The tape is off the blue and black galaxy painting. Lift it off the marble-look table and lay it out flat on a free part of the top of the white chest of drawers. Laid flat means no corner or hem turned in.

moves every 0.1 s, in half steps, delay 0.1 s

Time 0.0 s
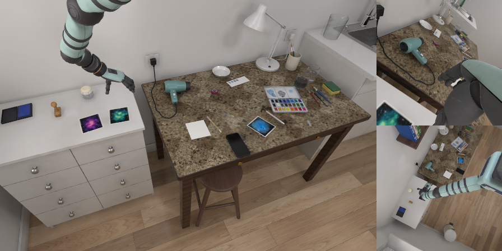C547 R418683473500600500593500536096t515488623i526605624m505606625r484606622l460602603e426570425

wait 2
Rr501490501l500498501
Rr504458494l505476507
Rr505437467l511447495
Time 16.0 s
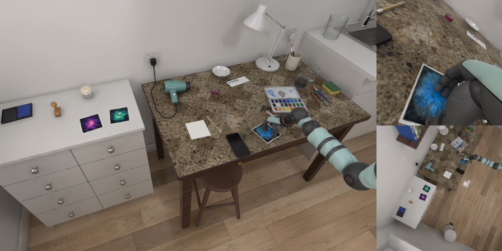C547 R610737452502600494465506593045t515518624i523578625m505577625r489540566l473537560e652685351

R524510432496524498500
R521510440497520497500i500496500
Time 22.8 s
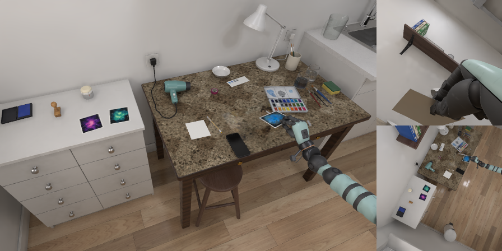C547 R613703444462532587487405529000t515539626i521550625m505552626r489540562l473538557e664690319

B501520500
B501524500
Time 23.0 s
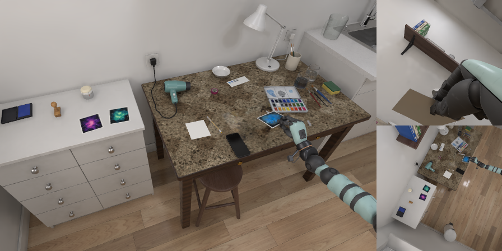C547 R608703444462532587487405529000t515539626i521550625m505552626r489540562l473538557e658690318

B501529500
B501533500
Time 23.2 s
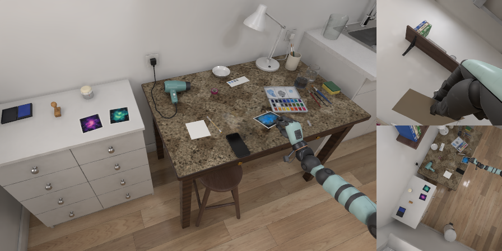C547 R603703443462532587487405529000t515539626i521550625m505552626r489540562l473538557e652690317

B502537500
B502540500
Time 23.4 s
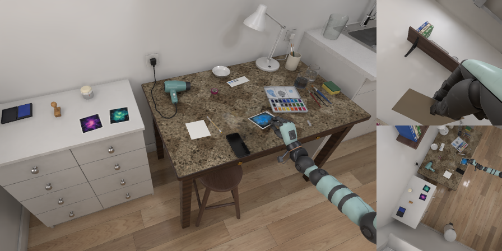C547 R597703442462532587487405529000t515539626i521550625m505552626r489540562l473538557e648690317

B502544500
B502547500
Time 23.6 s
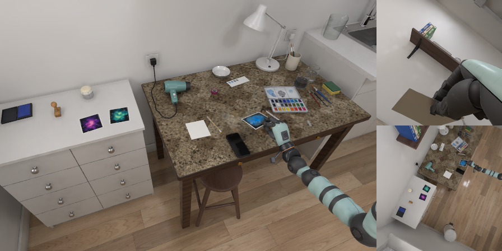C547 R588703441462532587487405529000t515539626i521550625m505552626r489540562l473538557e640690316

B502551500
B502554499
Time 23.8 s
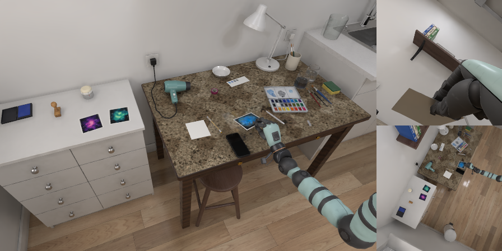C547 R578703440462532587487405529000t515539626i521550625m505552626r489540562l473538557e629690314

B503557499
B503560500
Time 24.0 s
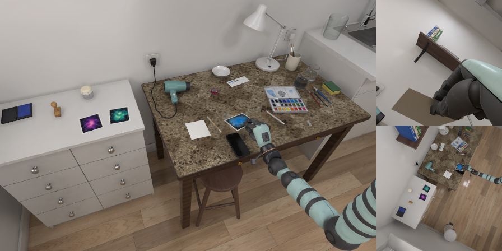C547 R563703438462532587487405529000t515539626i521550625m505552626r489540562l473538557e611690312

B503563500
B503565500
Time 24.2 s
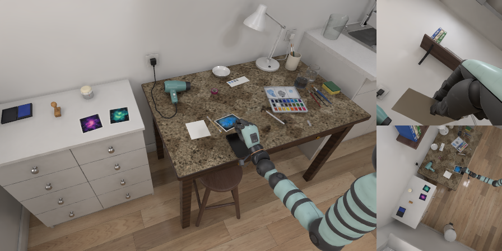C547 R549703437462532587487405529000t515539626i521550625m505552626r489540562l473538557e597690310

B503566500
B503568500
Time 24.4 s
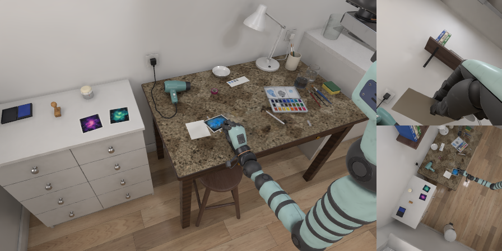C547 R535703435462532587487405529000t515539626i521550625m505552626r489540562l473538557e582690309

B503570499
B503571499
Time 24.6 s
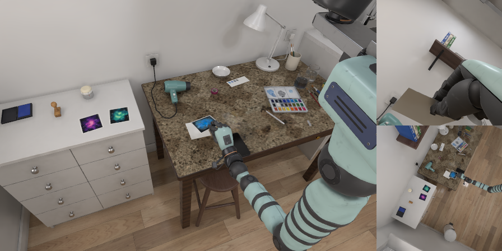C547 R519703433462532587487405529000t515539626i521550625m505552626r489540562l473538557e567690307

B503572500
B503573500
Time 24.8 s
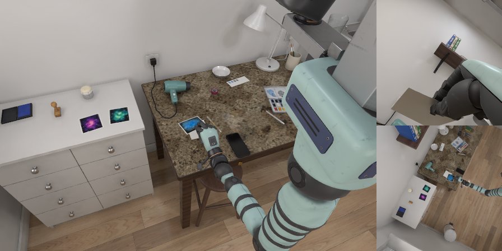C547 R504703431462532587487405529000t515539626i521550625m505552626r489540562l473538557e551690305

B503573500
B503573499
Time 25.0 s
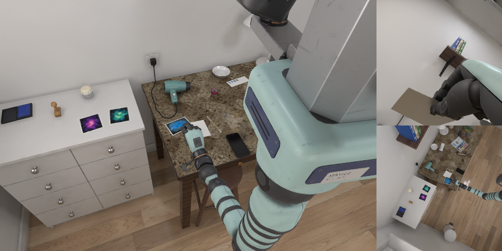C547 R491703430462532587487405529000t515539626i521550625m505552626r489540562l473538557e543690304

B503574499
B503573500
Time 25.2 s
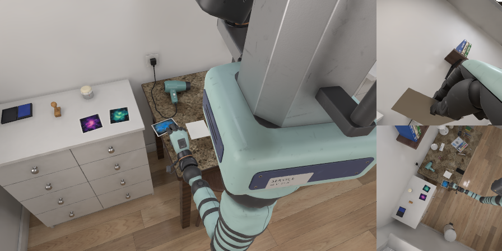C547 R475703428463532587487405529000t515539626i521550625m505552626r489540562l473538557e526690302

B503572500
B504571500
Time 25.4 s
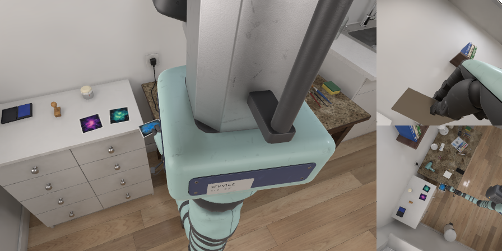C547 R455703425463532587487405529000t515539626i521550625m505552626r489540562l473538557e502690299

B504570500
B503568500
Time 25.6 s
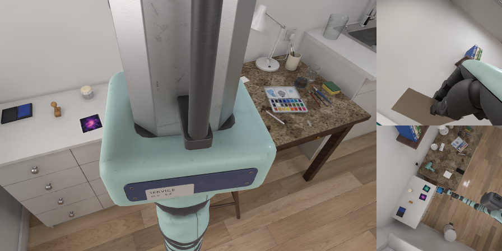C547 R443703424463532587487405529000t515539626i521550625m505552626r489540562l473538557e494690298

B502566499
B503565499
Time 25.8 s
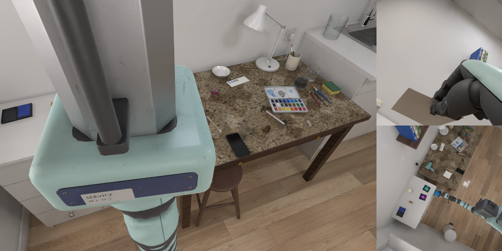C547 R428703422463532587487405529000t515539626i521550625m505552626r489540562l473538557e479690296

B503563500
B503560500
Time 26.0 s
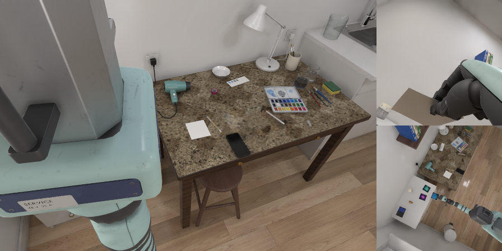C547 R414703420463532587487405529000t515539626i521550625m505552626r489540562l473538557e464690295

B502557500
B502554500
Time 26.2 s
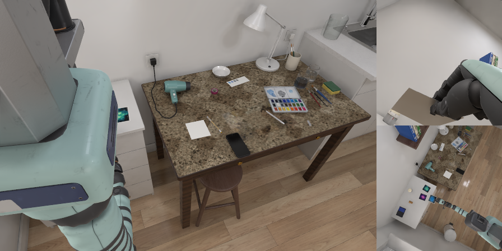C547 R400703419463532587487405529000t515539626i521550625m505552626r489540562l473538557e451690293

B502551500
B502547499
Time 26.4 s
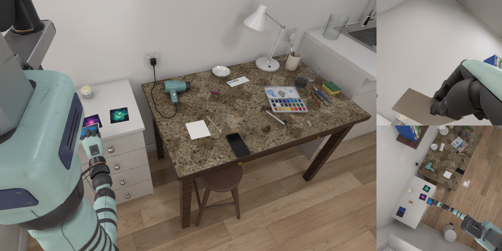C547 R385703417463532587487405529000t515539626i521550625m505552626r489540562l473538557e433690291

B502544499
B502540500
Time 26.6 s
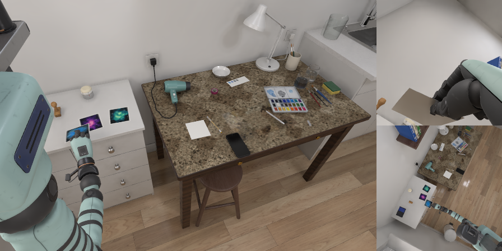C547 R375703416463532587487405529000t515539626i521550625m505552626r489540562l473538557e423690290

B502537500
B502533500
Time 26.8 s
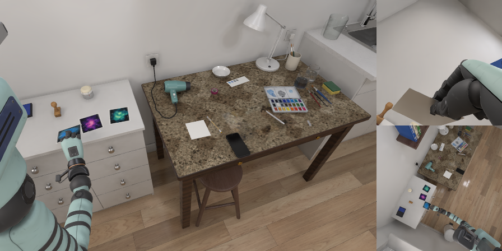C547 R368703415463532587487405529000t515539626i521550625m505552626r489540562l473538557e419690289

B501528500
B501524500
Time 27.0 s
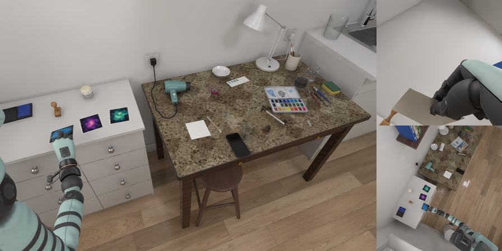C547 R360703414463532587487405529000t515539626i521550625m505552626r489540562l473538557e411690288

B501520500
B501516500
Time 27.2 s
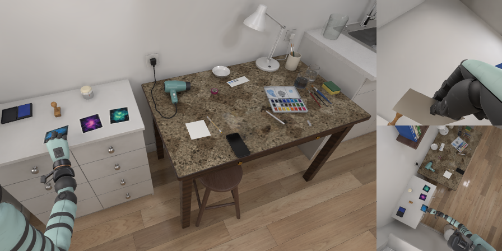C547 R354703413463532587487405529000t515539626i521550625m505552626r489540562l473538557e404690288

B500511500
B500507500
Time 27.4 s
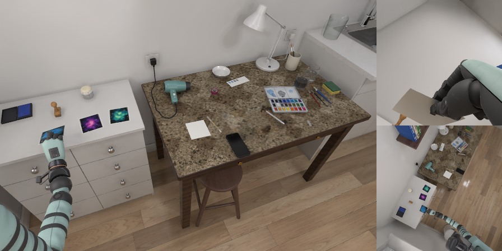C547 R351703413463532587487405529000t515539626i521550625m505552626r489540562l473538557e402690287

hold
hold
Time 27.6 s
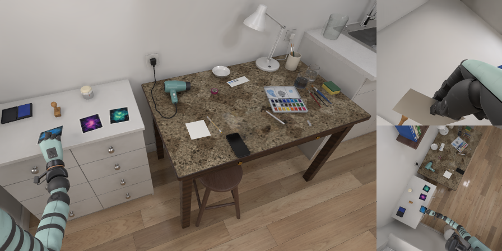C547 R350703413463532587487405529000t515539626i521550625m505552626r489540562l473538557e401690287

hold
hold
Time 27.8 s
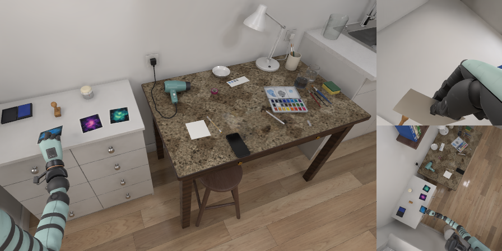C547 R350703413463532587487405529000t515539626i521550625m505552626r489540562l473538557e400690287

hold
hold
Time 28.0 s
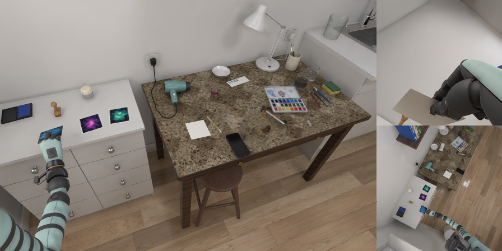C547 R350703413463532587487405529000t515539626i521550625m505552626r489540562l473538557e400690287

R497522500500502500500
R494544500
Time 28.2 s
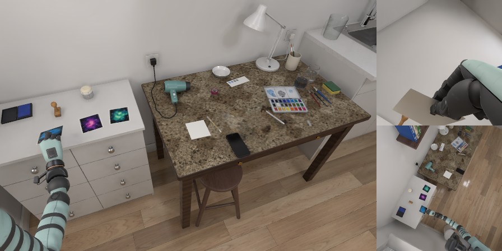C547 R350703413463531587487405529000t515539626i521550625m505552626r489540562l473538557e400690287

R494552500500502500500
R496552501500504500500
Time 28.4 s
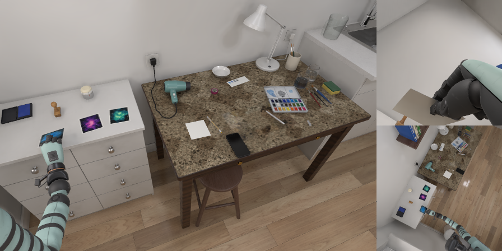C547 R349709413464531588488405529000t515539626i521550625m505552626r489540562l473538557e400690289

R494552500
R496552498500502500500
